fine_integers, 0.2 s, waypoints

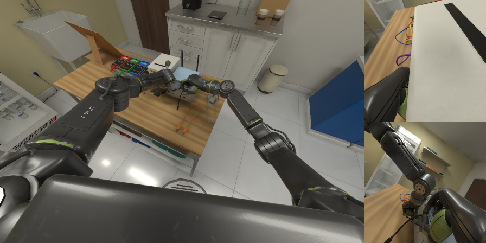R 589 66 151, 14 67 -73, 35 65 67, 0, tips 18 39 107, 20 51 109, 7 46 63, -10 43 56, -22 42 51. L 685 211 25, 37 -19 -91, -4 -98 19, 0, tips 13 -37 105, 19 -55 107, 7 -45 63, -10 -43 56, -22 -42 51. Base. Head 7 57. Camera 94 10 605, 54 7 -84, 12 -99 0
58881,6550,15089,-5969,-28545,-11631,0,1785,3853,10672,1974,5113,10863,660,4550,6281,-987,4306,5553,-2184,4240,5051,68495,21120,2512,28950,-95,5603,0,1286,-3693,10516,1928,-5469,10725,655,-4493,6278,-1017,-4303,5592,-2186,-4203,5075,0,0,0,1217,9914

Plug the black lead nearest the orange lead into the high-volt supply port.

58878,6483,15058,-5971,-28546,-11629,50,1874,5023,9993,2109,4100,10143,659,4548,6289,-1008,4334,5593,-2149,4249,5069,68393,21107,2523,28951,-143,5595,0,2017,-5609,9276,2262,-3605,9388,656,-4495,6270,-1043,-4294,5611,-2148,-4203,5068,0,0,0,1217,9911
